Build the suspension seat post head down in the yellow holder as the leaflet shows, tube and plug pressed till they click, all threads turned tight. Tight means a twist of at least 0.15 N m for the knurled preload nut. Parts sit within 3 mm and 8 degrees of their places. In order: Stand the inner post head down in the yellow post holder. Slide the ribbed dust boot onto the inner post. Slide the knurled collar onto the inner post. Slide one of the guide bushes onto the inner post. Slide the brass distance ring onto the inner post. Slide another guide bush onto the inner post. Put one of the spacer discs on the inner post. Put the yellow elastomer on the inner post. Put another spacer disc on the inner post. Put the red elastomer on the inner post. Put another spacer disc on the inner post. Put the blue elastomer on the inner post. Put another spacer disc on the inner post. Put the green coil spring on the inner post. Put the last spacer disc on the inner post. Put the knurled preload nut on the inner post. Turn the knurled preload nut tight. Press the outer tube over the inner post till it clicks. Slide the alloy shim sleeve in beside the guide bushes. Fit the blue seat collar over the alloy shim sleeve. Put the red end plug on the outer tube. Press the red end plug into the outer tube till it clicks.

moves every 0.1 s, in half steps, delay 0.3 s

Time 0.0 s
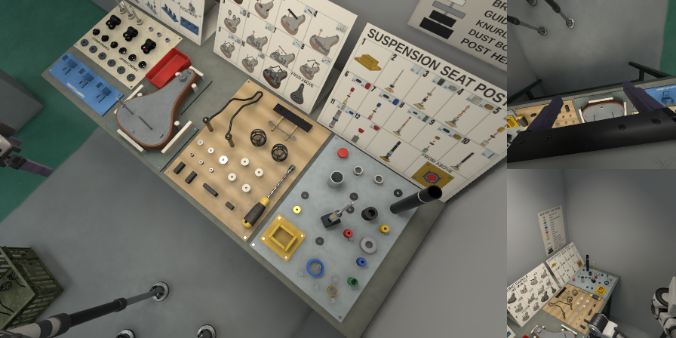C571 R358636304500600499420501560110e304590234

hold
R500494500
R500480500e500482500
R500464500e500464500
R500454500e500452500
R500458500e500456500
R500466500e500464500
Re500480500
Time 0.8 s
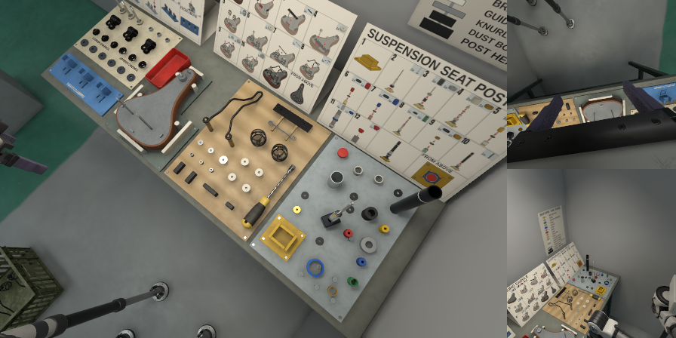C571 R358629304500600499420501560110e304584234

hold
hold
hold
hold
B501500500
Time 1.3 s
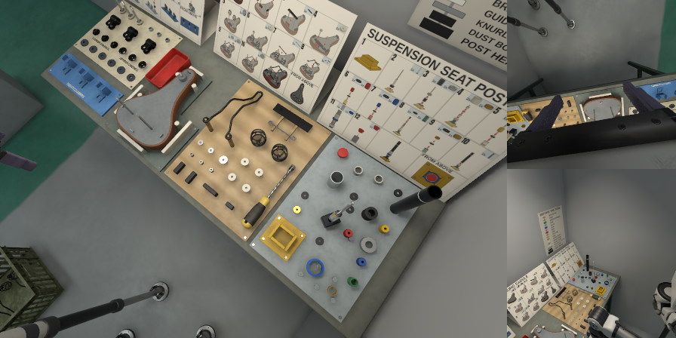C571 R358625304500600499420501560110e304579234

B507499500
B519498500
B533497500
B546496501
B556495501
B563494501
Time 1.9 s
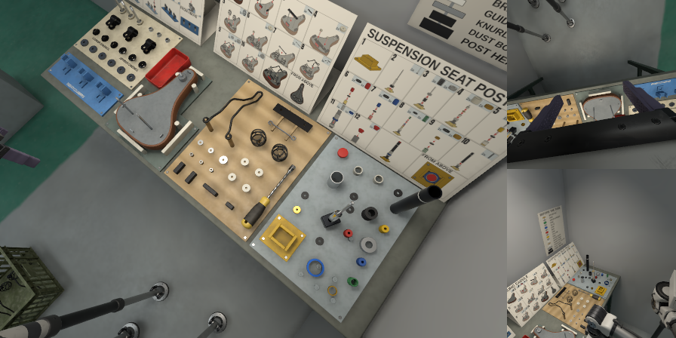C571 R362625309500600499420501560110e309579238

B566494501
B566494501
B562495501
B555495500
B545496500
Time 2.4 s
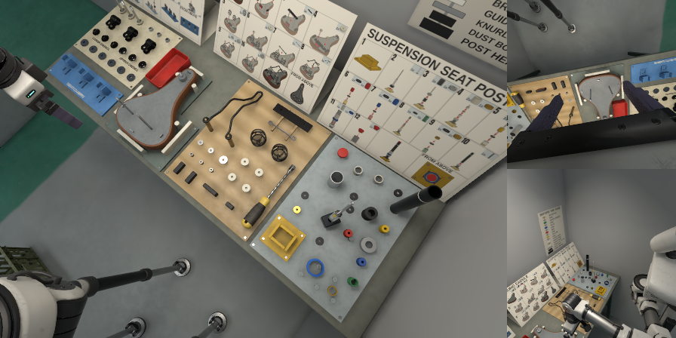C571 R383625333500600499420501560110e329579262

B533497500
B519498501
hold
hold
hold
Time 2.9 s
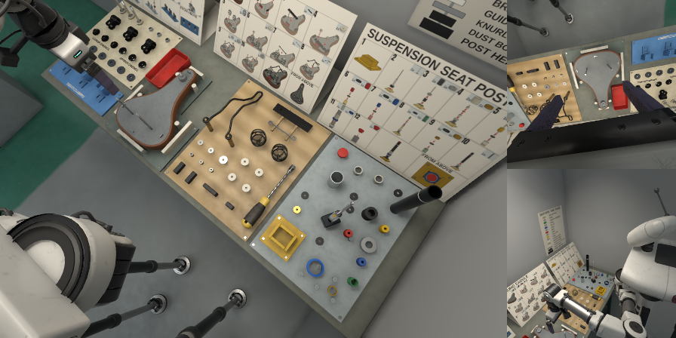C571 R397626349500600499420501560110e344579277

hold
hold
hold
hold
R511502494498498502500
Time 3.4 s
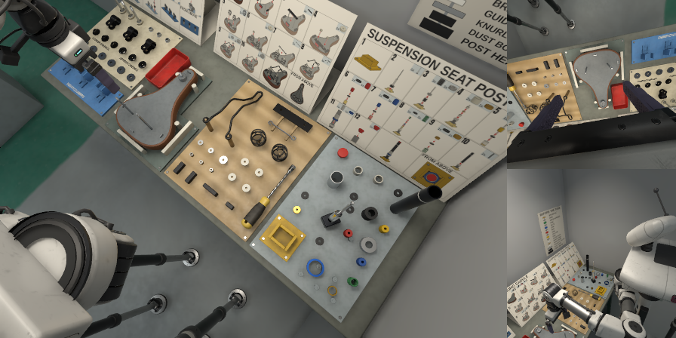C571 R397625348500600499420501560110e343579277

R526506489497496505500
R549516479495492505500
R570526471495490505460e518484529
R587534462493488505460e526482542
R596536460491488506460e534478553
R600538457489486504500e537502571
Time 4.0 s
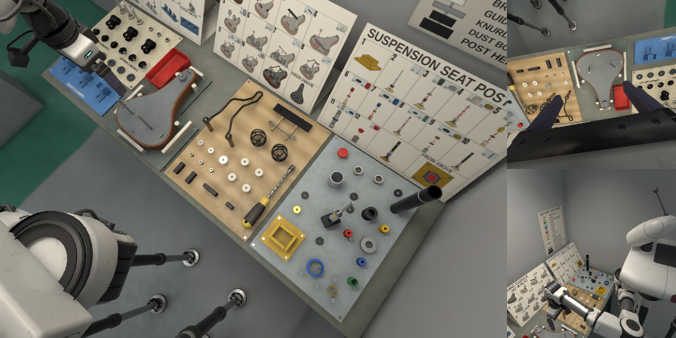C571 R403627345497600497417500556110e346577281

R602536457489484504460e539522580
R602536457487484504460e548518583
R602534459487484504460e561500578
R604532459487482504500e569494577
R604532457487482504500e570518581
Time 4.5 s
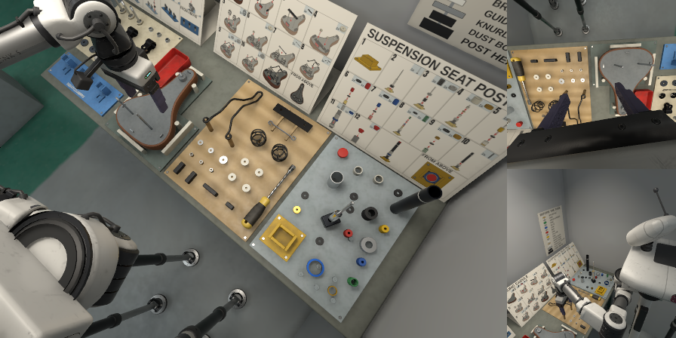C571 R428637335493599487411499546069e356577299

R604530457485482505500e574540584
R604530459482480503500e579538577
R606528458482480503500e583524566
R606528456482480503500e590518559
R606528454482480503500e591524553
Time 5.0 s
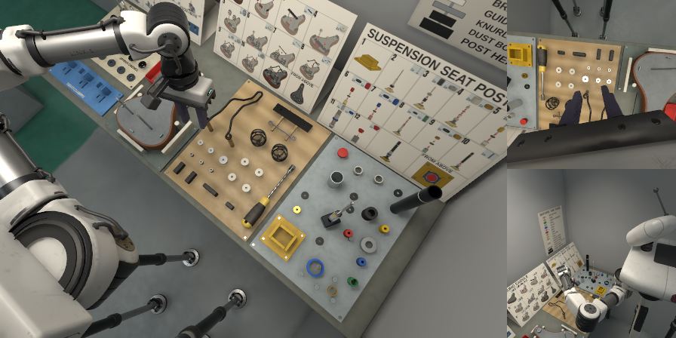C571 R454645324491596474405499532036e375582320

R606528456480478502500e587528545
R606528456480478502500
R606528454480480500500
R603530453480480500500
R601534453480480500500e579542522
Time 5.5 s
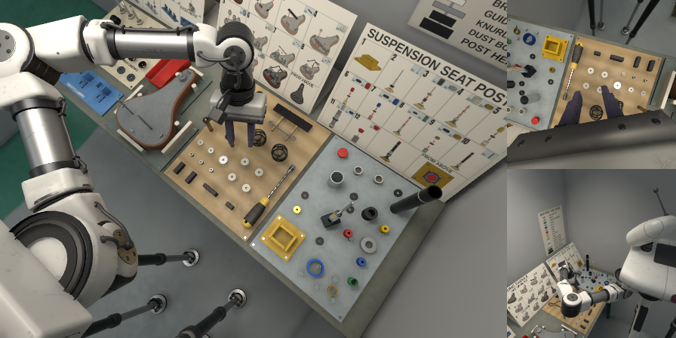C571 R481652313494590457401500514036e398588333

R601538451482482499500
R599540450481484497500
R597544450481486497500e579558508
R593546451483486497500e576556503
R585546452485488497500e569548498
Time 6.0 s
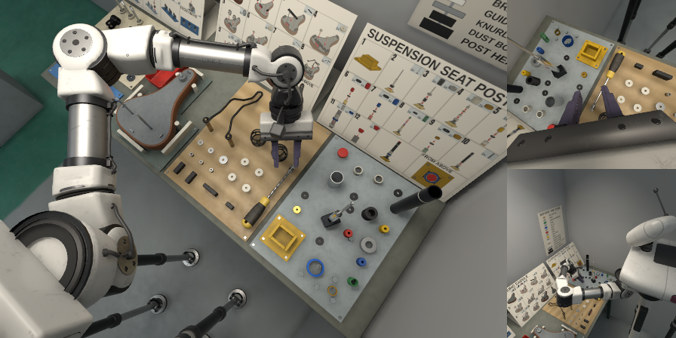C571 R507661301501581442400499497036e420600338

R571544455487490496500
R551530466491492496500
R533520478495494497500
R514510489
hold
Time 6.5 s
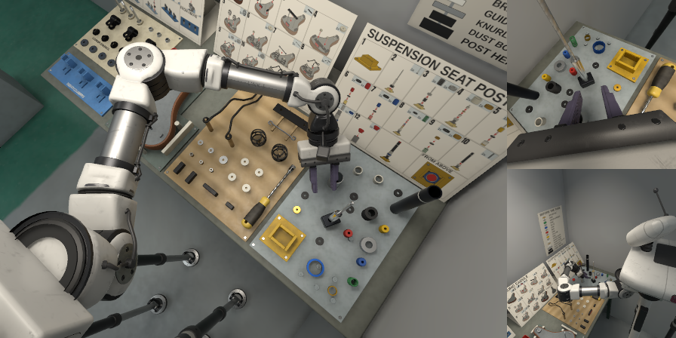C571 R529672288508572431401499488036e436613338

hold
hold
hold
R500506488
R501514473
R502522453
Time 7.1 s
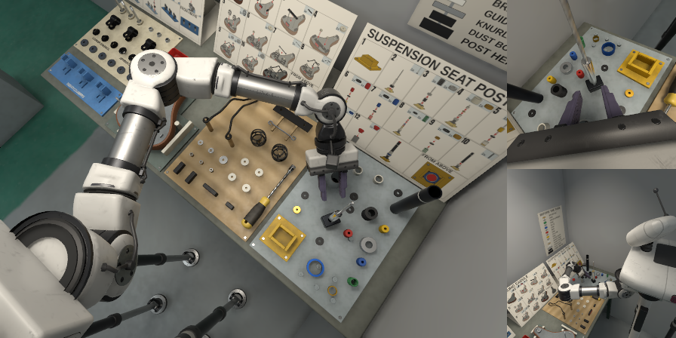C571 R531674286510571430401500486036e438614338

R504526442
R505520446
R505510460e514500498
R502502479e508496499
Re502498500
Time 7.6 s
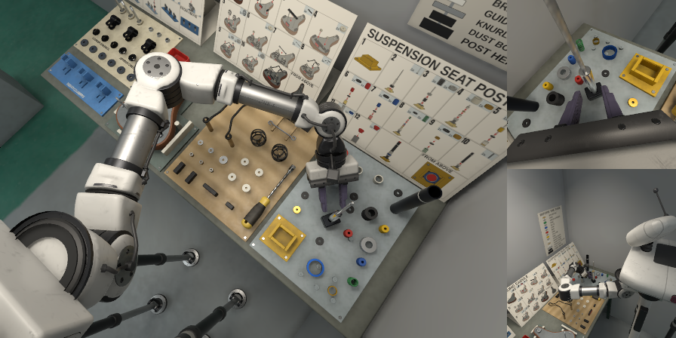C571 R532678277510571430401500486036e441617337

R500500500498500500500
R500500500498500500464
hold
hold
hold
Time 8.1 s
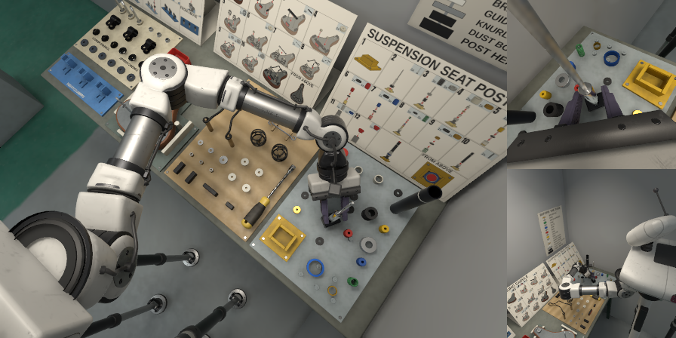C571 R532679273510571430401500486036e442617337

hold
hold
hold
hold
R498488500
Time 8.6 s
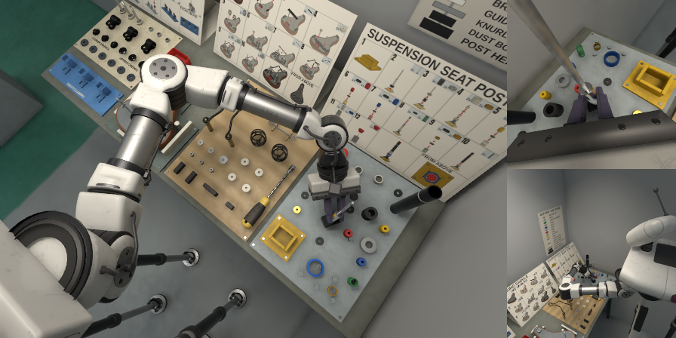C571 R532679273510571430401500486017e442617337

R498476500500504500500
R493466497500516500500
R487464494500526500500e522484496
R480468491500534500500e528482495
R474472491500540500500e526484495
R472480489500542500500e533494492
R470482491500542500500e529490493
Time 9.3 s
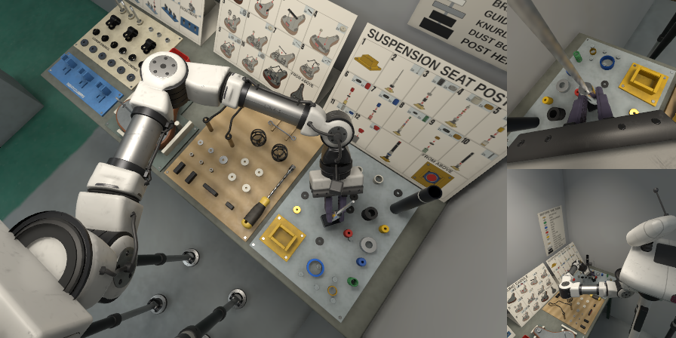C571 R530672272501571429400500498018e445613336

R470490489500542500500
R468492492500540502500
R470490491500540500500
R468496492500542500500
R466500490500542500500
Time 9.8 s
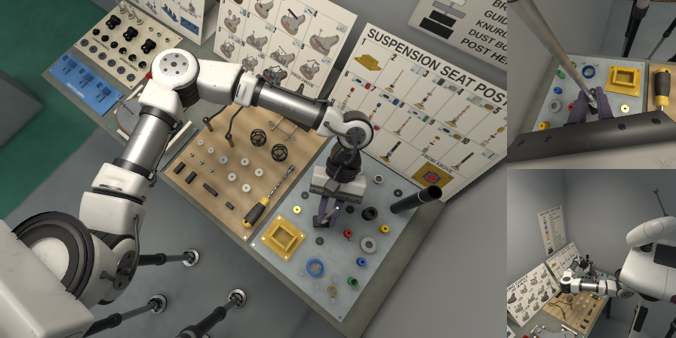C571 R523668270476571433406500534017e452611334

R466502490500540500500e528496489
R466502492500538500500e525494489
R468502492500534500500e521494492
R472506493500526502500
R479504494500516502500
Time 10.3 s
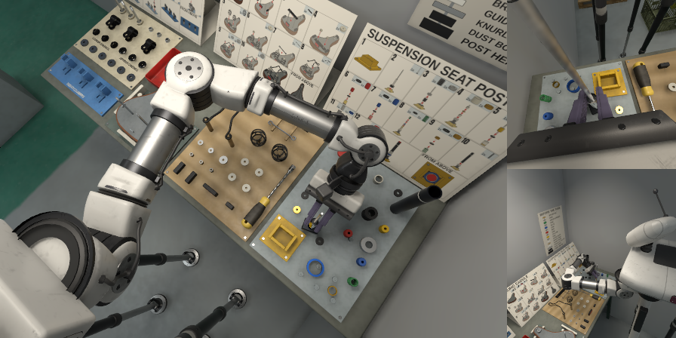C571 R514667268455571446424500565017e459611332

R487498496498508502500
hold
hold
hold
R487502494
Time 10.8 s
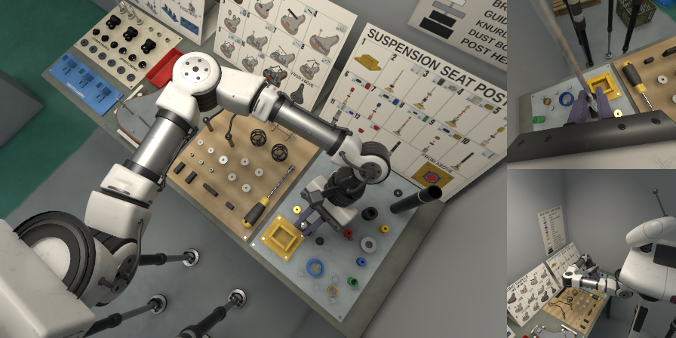C571 R509668266446571455436500577017e461611331

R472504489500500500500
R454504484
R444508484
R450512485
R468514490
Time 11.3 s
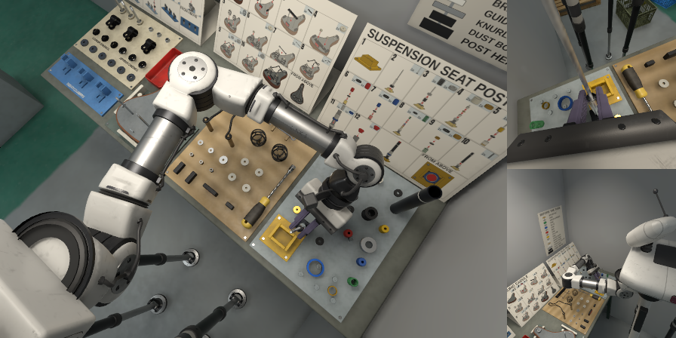C571 R504669264447571455436500577018e457611333

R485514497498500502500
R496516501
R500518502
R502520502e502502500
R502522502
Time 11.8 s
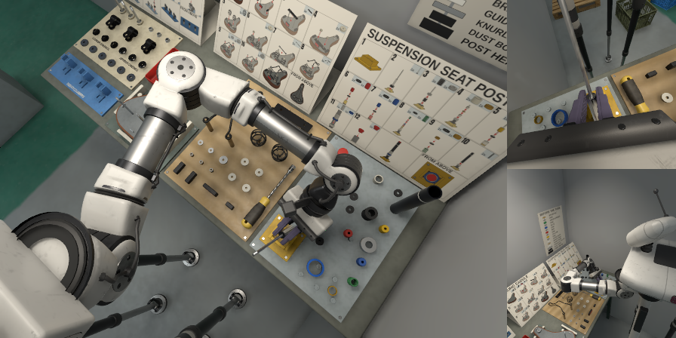C571 R497671262446570454436500577017e453613334

R502524502
R502524502
R502520502
hold
R500504500
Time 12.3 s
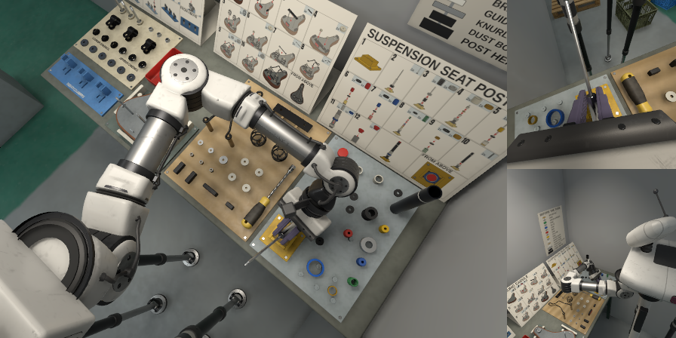C571 R497677262446570454436500576017e453615334

hold
hold
R500502500
R500504500
hold
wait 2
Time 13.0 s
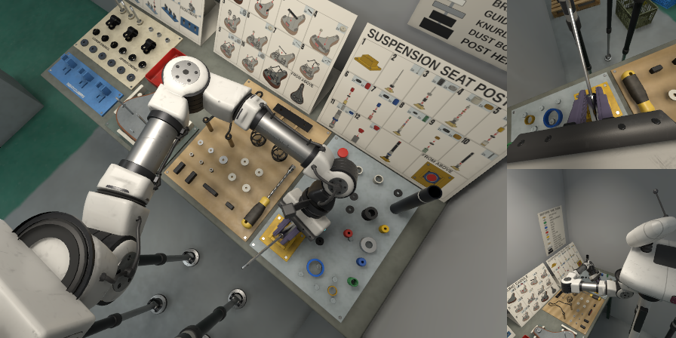C571 R497678262446571454436500576017e453616334

R500502500500500500519
hold
hold
hold
hold
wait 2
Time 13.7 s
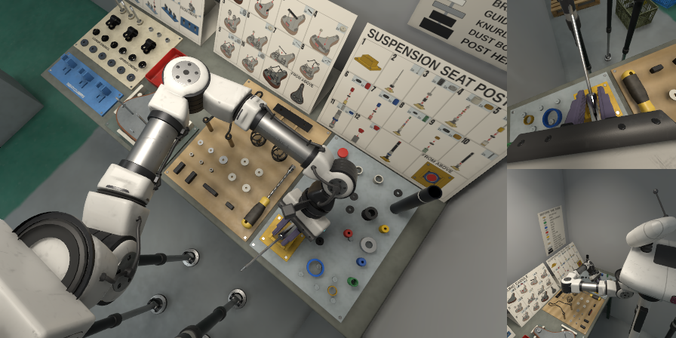C571 R497679262446571455436500576036e453616334

hold
R512500508500498500510
R524500520500494500500
R543498535500486500500
R557496545500476500500e498498500
R569490544500466500500e500496500
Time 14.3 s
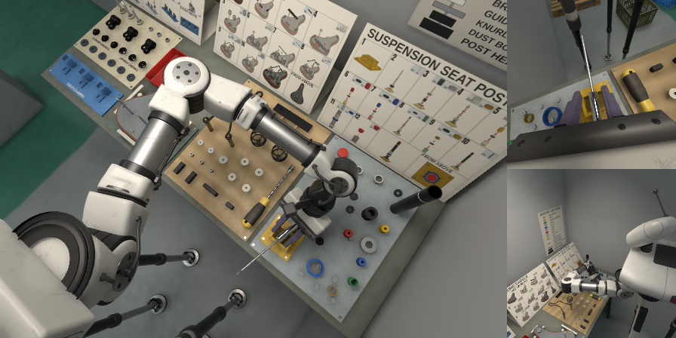C571 R499679264447571454434500575036e454616334

R573484535500460500500e500496500
R578480527500458498500e506496499
R583478520500460498500
R586480515500460500500
R587484511500458500500
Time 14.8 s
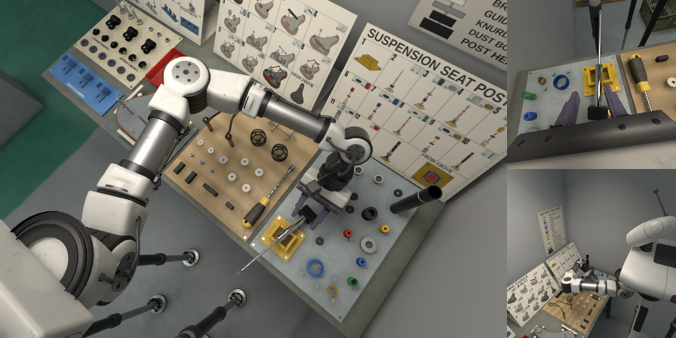C571 R516676273462571440415500553046e454615334

R591490508500458498500
R591498506500458498500e528502489
R592510504500460500500e528504487
R588522502500460500500e526508487
R577538498500462500500
